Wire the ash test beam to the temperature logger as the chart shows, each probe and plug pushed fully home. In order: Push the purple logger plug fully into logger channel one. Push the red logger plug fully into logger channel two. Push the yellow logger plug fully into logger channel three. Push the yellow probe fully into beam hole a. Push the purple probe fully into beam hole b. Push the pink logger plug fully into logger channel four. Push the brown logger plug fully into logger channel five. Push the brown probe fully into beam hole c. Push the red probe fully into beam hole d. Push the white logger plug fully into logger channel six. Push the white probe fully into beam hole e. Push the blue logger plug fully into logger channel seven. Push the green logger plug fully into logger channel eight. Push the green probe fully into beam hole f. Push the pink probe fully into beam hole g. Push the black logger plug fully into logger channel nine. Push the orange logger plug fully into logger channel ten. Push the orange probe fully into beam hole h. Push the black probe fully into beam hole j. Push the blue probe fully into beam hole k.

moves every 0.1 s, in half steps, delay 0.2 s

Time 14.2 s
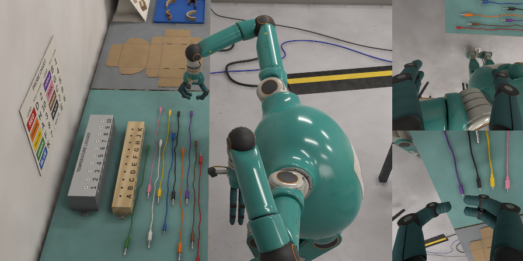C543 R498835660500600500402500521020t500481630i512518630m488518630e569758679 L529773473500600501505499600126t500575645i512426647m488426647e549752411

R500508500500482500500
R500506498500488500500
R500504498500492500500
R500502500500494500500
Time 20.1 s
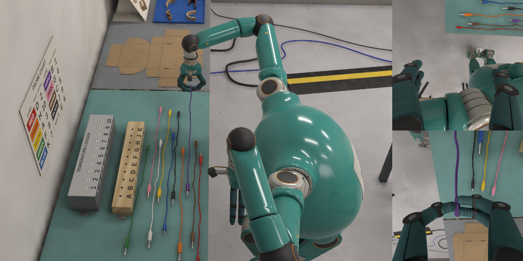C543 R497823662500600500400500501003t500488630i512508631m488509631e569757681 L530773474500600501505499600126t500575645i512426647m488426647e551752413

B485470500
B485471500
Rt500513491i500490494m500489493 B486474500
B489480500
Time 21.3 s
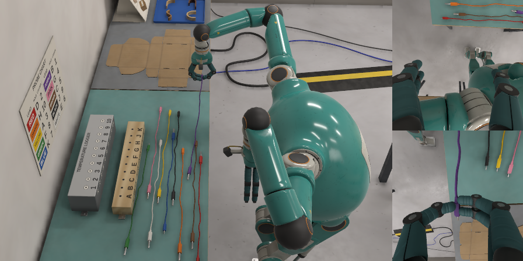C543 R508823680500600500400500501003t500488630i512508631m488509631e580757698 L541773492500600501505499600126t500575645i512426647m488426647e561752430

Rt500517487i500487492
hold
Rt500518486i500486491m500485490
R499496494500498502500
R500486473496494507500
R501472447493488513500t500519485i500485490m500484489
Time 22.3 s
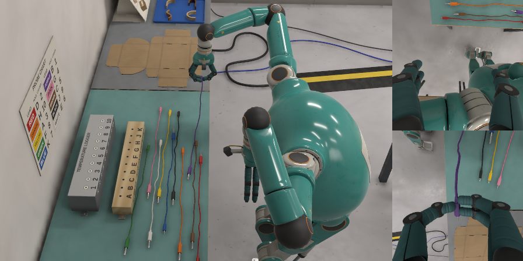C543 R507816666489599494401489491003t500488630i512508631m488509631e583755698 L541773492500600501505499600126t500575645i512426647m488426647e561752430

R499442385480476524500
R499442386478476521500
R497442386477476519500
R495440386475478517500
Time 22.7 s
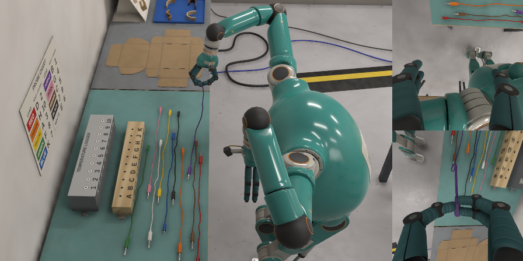C543 R506803642474594479408469477003t500489630i512508631m488509631e581755698 L541773492500600501505499600126t500575645i512426647m488426647e561752430

R495440386474478512500
R497442384473478510500
R495442386474480506500e420502483
R495442386472482504500
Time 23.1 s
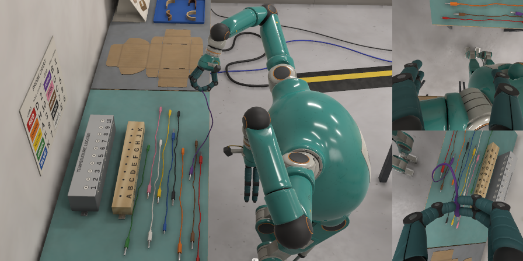C543 R505790616469585458417454469003t500489630i512508631m488509631e567757697 L541773492500600501505499600126t500575645i512426647m488426647e561752430

R495442386473482500500
R495444386474484498500
R493440385472486497500e411498450
R495442386472486495500e419492443
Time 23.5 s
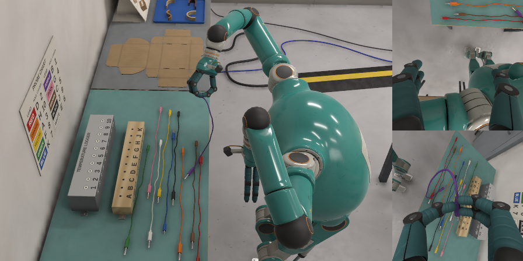C543 R504777591475575438422447467003t500489630i512508631m488509631e547757689 L541773492500600501505499600126t500575645i512426647m488426647e561752430

R495442386473488493500
R495442386473490493500
R495444386473490493500
R497444384473490493500e440488417
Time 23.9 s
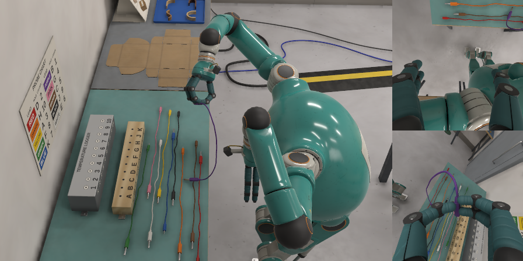C543 R503764565484562423423444471003t500489630i512508631m488509631e529755675 L541773492500600501505499600126t500575645i512426647m488426647e561752430

R500448383475492494500t500520483i500484490
R502450383475494494500
R502456383475494494500
R500468391477496494500
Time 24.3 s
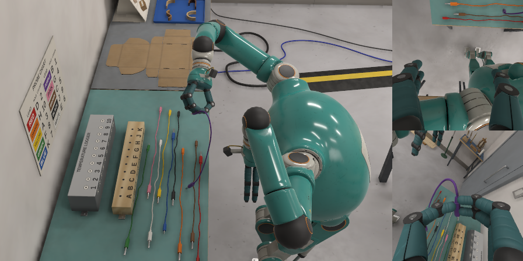C543 R502752539493547412422442476003t500489630i512508631m488509631e516753657 L541773492500600501505499600126t500575645i512426647m488426647e561752430

R491494411478498489500t500520484i500482488m500481488e473512434
R478522437480502483500
R460556470481508475500
R444584495483512469500
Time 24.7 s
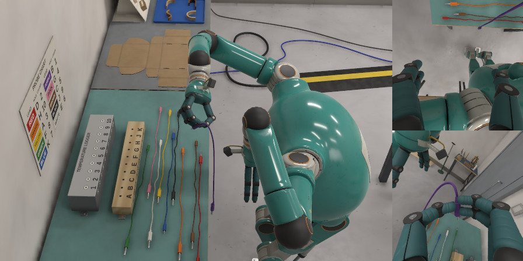C543 R501747517499532405418445483002t500489630i512508631m488509631e509756642 L541773492500600501505499600126t500575645i512426647m488426647e561752430

R431598512483516467500
R423600518483520469500
R419600521483524469500e502562527
R416598523484526471500e505548524
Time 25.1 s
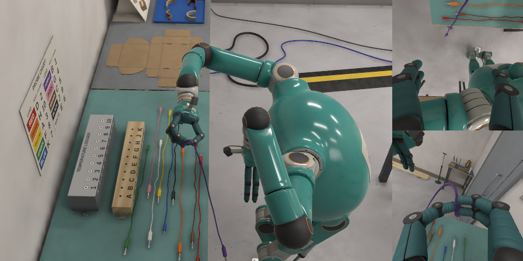C543 R488765516495520402407464497002t500489630i512508631m488509631e507774645 L540773492500600501505499600126t500575645i512426647m488426647e561752430

R414596522486528474500e504538515
R416592523487530476500
R422582524488528481500
R423570531491528486500
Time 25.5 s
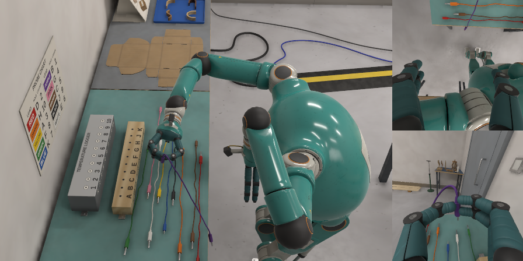C543 R469786521479511403403485520002t500489630i512508631m488509631e507780648 L540773492500600501505499600126t500575645i512426647m488426647e561752430

R414564539492530490500
R405556551493534494500
R401552560493536496500
R400540564494538499500
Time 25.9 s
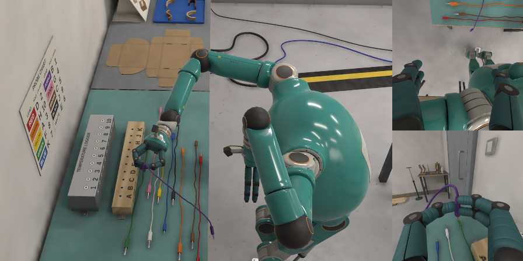C543 R451801529459506409409497541002t500489630i512508631m488509631e507777647 L541773492500600501505499600126t500575645i512426647m488426647e561752430

R400540564496538499500
R401538558498536501500
R406538541498534501500
R411534520497534503500
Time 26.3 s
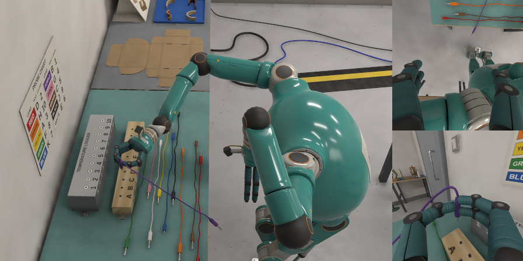C543 R429810543436503423423500564002t500489630i512507631m488509631e506781644 L541773492500600501505499600126t500575645i512426647m488426647e561752430

R418532490499528504500
R426532468500522502500
R436528460498514501500
R446524460498508501500
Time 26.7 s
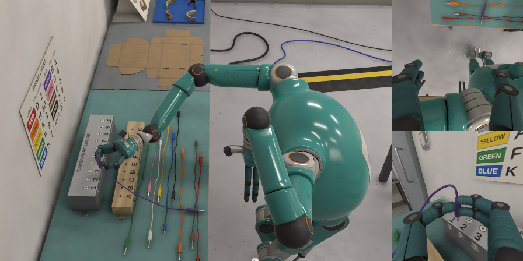C543 R410818546421501439439500579002t500489630i512507631m488509631e503789629 L541773492500600501505499600126t500575645i512426647m488426647e561752430

R460518468
R475514475
R486508488500502498500
hold
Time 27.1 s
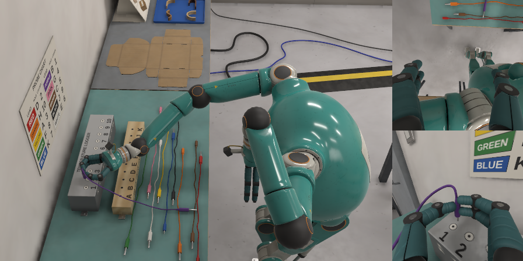C543 R399822539418499443443500582002t500489630i512507631m488509631e505798612 L540773492500600501505499600126t500575645i512426647m488426647e561752430

R498502500
hold
hold
hold
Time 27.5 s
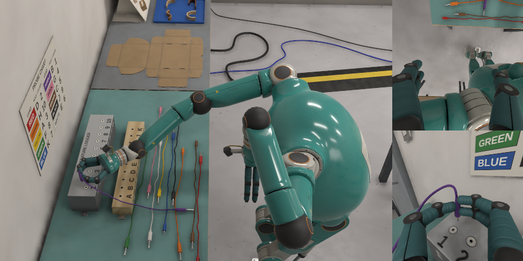C543 R398823538417500444444500583002t500489630i512507631m488509631e506799610 L541773492500600501505499600126t500575645i512426647m488426647e561752430

hold
R505504497500500502500
R510508494501500504500
R512510493
R512510495500500502500
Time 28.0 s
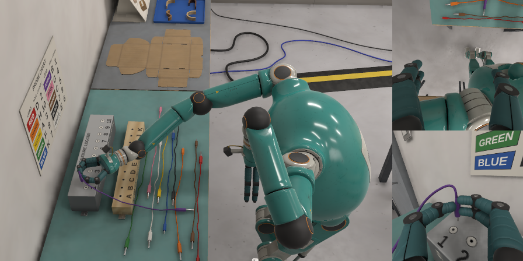C543 R398824538417499444444500583002t500489630i512507631m488509631e506799610 L541773492500600501505499600126t500575645i512426647m488426647e561752430

R507510496500500502500
R505510497
R502508499
R500508500
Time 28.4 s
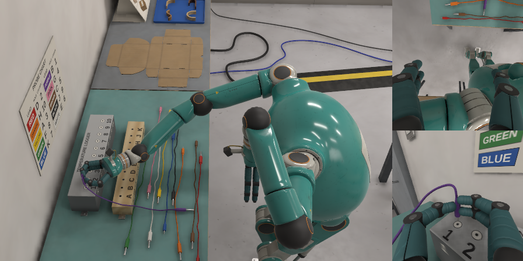C543 R400826537417498444444499583002t500489630i512507631m488509631e506801610 L541773492500600501505499600126t500575645i512426647m488426647e561752430

R500510500
R500512498
R500514500
R500518500
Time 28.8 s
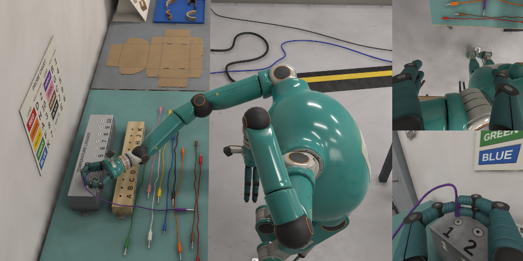C543 R401828537417498444444499583002t500489630i512507631m488509631e507802609 L541773492500600501505499600126t500575645i512426647m488426647e561752430

R500522498
R500524498
R502524499
R502528499
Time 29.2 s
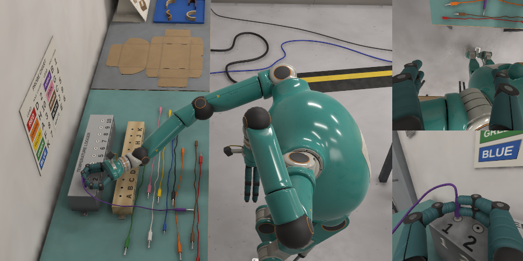C543 R400830537417497444444499583002t500489630i512507631m488509631e508804606 L541773492500600501505499600126t500575645i512426647m488426647e561752430

R500532498
R500526498
R500526498
hold
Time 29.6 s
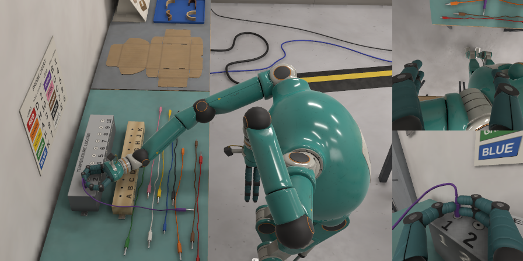C543 R400831537417497444444498583002t500489630i512507631m488509631e508805604 L541773492500600501505499600126t500575645i512426647m488426647e561752430

hold
R502518499t500521484
R502510499t500515490i500489492m500488492
R500504498t500501498i500501497m500500497
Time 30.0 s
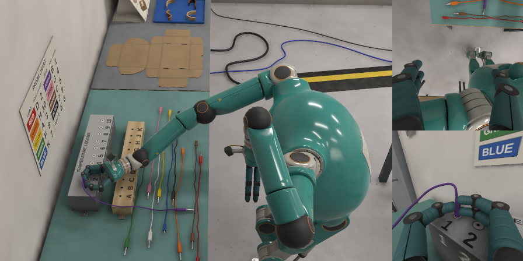C543 R400831537417497444444498583002t500489630i512508631m488509631e508805605 L541773492500600501505499600126t500575645i512426647m488426647e561752430

R500500498t500492500i500511499m500509499
Rt500490500i500512499m500511499
Rt500489501i500512501m500511501
Rt500495500i500505501m500505501
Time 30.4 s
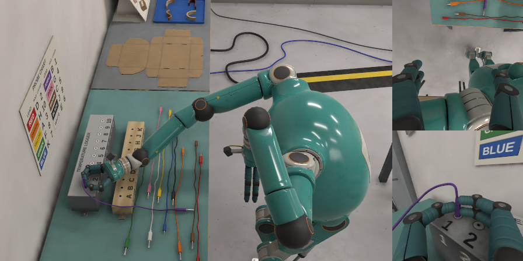C543 R401832537417499444444499583009t500486629i512512630m488513630e507804607 L541773492500600501505499600126t500575645i512426647m488426647e561752430

R502498500t500499500
R509500506m500499500
R519500515
R533490525
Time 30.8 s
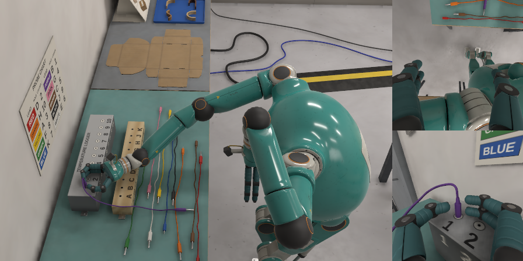C543 R401831537417498444444499583024t500479629i512520631m488520631e507804609 L541773492500600501505499600126t500575645i512426647m488426647e561752430

R542476531e485464589
R551456537e486442591
R555436538e494430591
R554412540500500498500
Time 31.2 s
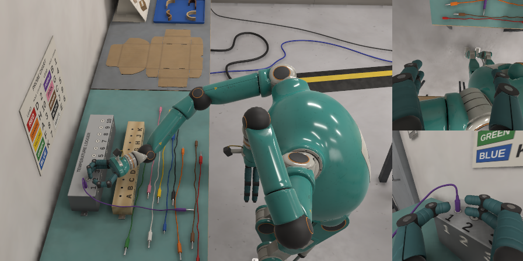C543 R409827542417498444444499583023t500479630i512520631m488519631e504797627 L540773492500600501505499600126t500575645i512426647m488426647e561752430

R553402537
R549396535
R544402531
R535418525
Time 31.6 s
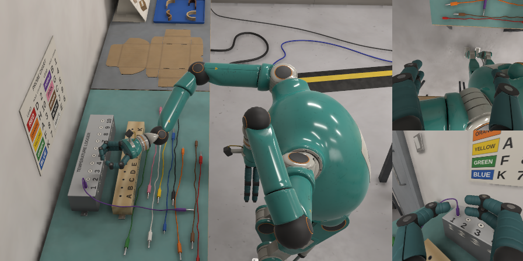C543 R421808550417499444444499583023t500479630i512520631m488519631e506778644 L541773492500600501505499600126t500575645i512426647m488426647e561752430

R527440517
R513468507
R503488503
hold
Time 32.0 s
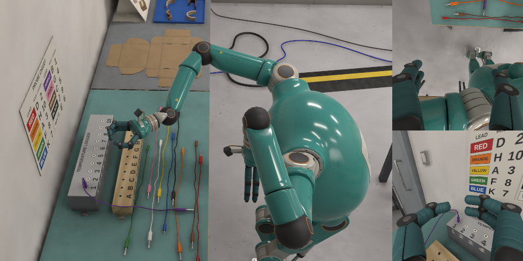C543 R428792555417499444444499583023t500479630i512520631m488519631e509767650 L541773492500600501505499600126t500575645i512426647m488426647e561752430

hold
hold
B500504500
B500512500
B500520500
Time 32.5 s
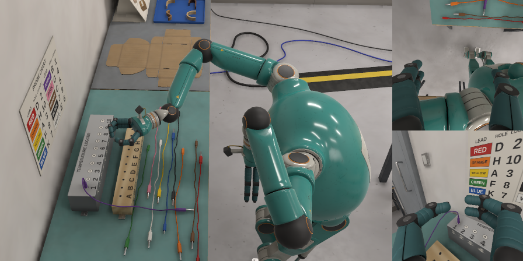C543 R428792555417499444444499583023t500479630i512520631m488519631e509767650 L541773492500600501505499600126t500575645i512426647m488426647e561752430

B500526500
B500529500
B500531501
B500530501
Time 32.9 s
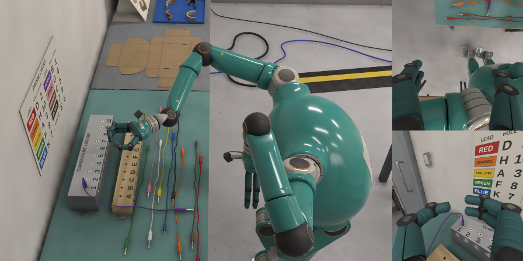C543 R428792546417499444444499583023t500479630i512520631m488519631e509767639 L540773483500600501505499600126t500575645i512426647m488426647e560752419

B500527500
B500522500
B500515500
hold
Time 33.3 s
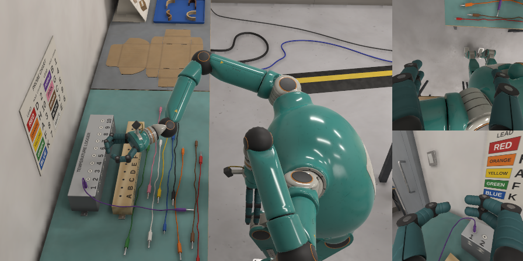C543 R427792533417499444444499583023t500479630i512520631m488519631e508767627 L540773470500600501505499600126t500575645i512426647m488426647e560752407

hold
hold
hold
hold
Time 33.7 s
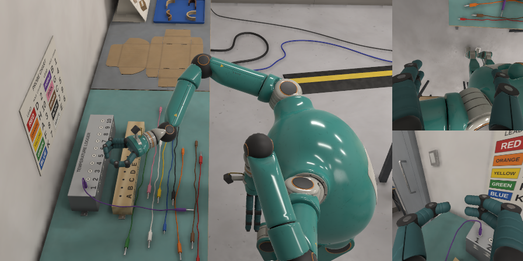C543 R427792531417499444444499583023t500479630i512520631m488519631e508767626 L539773468500600501505499600126t500575645i512426647m488426647e560752406

hold
hold
hold
R517512488495502486500t500501500i500499500m500499500
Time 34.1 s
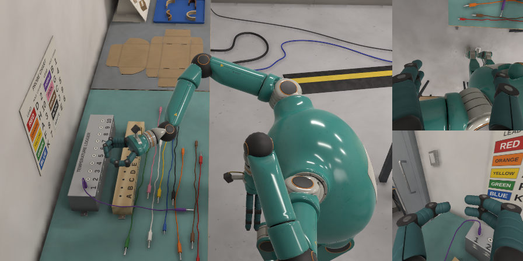C543 R427792531417499444444499583023t500479630i512520631m488519631e508767626 L539773468500600501505499600126t500575645i512426647m488426647e560752406

R538526472491504471500
R556536456488508458500
R570542447488512448500
R581542437489518442500
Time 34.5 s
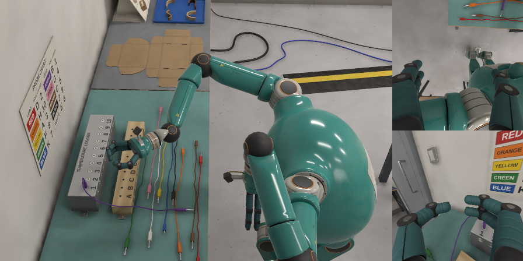C543 R432796527417508445446511584022t500480630i512519631m488519631e507764622 L539773468500600501505499600126t500575645i512426647m488426647e560752406

R586540434493524443500
R588538433499532446500
R586536432504538451500
R584534432506544458500
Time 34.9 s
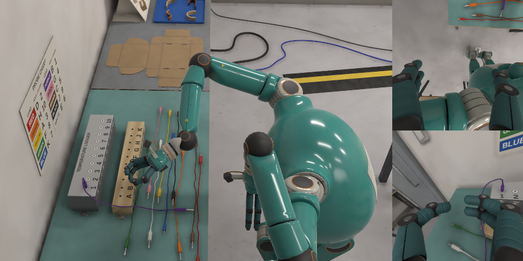C543 R450805513419538456469536588021t500480630i512519631m488519631e506755605 L539773468500600501505499600126t500575645i512426647m488426647e560752406

R582534435505550464500
R582534435501556471500
R582534435496560474500
R579532439489562477500
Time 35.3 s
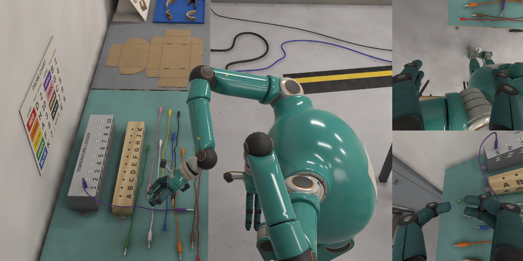C543 R468813499424563484512538592021t500480630i512519631m488518631e508754575 L539773468500600501505499600126t500575645i512426647m488426647e560752406

R574532442483562477500
R566532448479558476500
R558534454474556473500
R544538463471554466500e522538460
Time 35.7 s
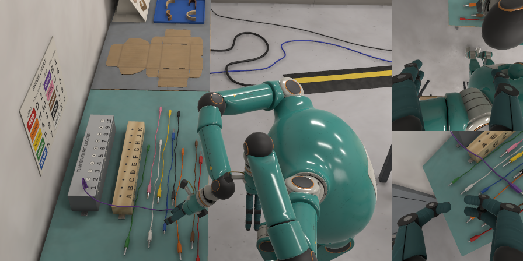C543 R485821487436576510558539572021t500480630i512519631m488518631e517763552 L540773468500600501505499600126t500575645i512426647m488426647e560752406

R529542474472550462500
R521548482473548460500
R516552485473546458500
R513552487475542461500
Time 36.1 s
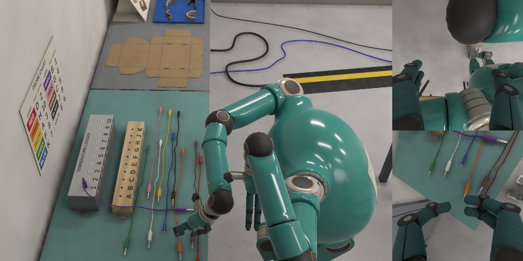C543 R494830479464592514589530534021t500480630i512519631m488518631e520773546 L540773468500600501505499600126t500575645i512426647m488426647e560752406

R513552489478536464500
R513548491484526471500
R510538492490516481500
R506522493494508492500
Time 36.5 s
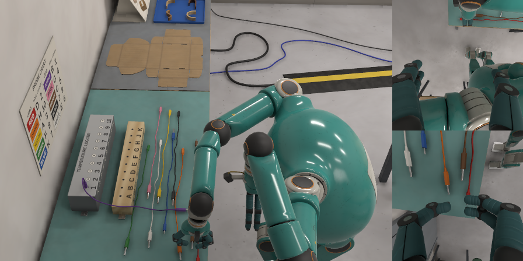C543 R498842476494600503600506502021t500480630i512519631m488518631e518783548 L539773468500600501505499600126t500575645i512426647m488426647e560752406

hold
R500500500500500500500
hold
hold
